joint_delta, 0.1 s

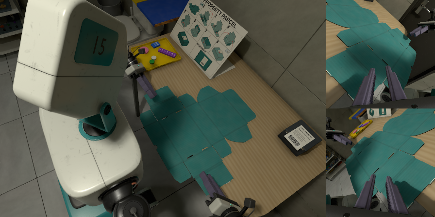R joints 78 96 -97 119 -34 49 -42, 355 -236 63, 20 84 -51, 60 -51 -61, 26. L joints 44 95 -65 123 -34 43 -40, 356 209 63, 20 -84 -51, -60 -52 61, 26. Torso joints 282. Base. Camera 73 -311 891, 30 44 -85, 87 -49 5

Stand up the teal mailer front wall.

R540518413498578491467500 L506517433498617487428500 B500500500
